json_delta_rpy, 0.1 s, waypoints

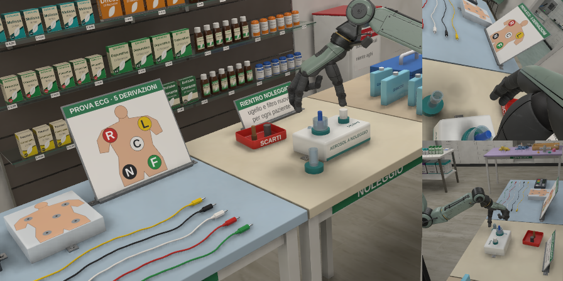R 500 233 1012, 0 0 -100, 62 78 0, 104, tips 19 -7 149, 30 116 151, 8 117 150, -14 48 79. Base. Camera -395 1202 1452, 77 -51 -37, -59 -80 -12

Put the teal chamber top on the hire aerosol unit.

{"arm": {"position": {"x": -10.2, "y": 16.8, "z": -7.7}, "rotation": {"roll": 0.0, "pitch": 0.1, "yaw": -1.6}, "grip": 0.81, "thumb": {"thumb_x": 0.0, "thumb_y": 6.5, "thumb_z": -0.2}, "index": {"index_x": 0.0, "index_y": -6.3, "index_z": -0.6}, "middle": {"middle_x": 0.0, "middle_y": -6.8, "middle_z": 0.0}, "ring": {"ring_x": 0.0, "ring_y": 0.0, "ring_z": -0.3}}, "base": {"forward": -0.1, "left": 0.0, "turn_left": 0.0}}
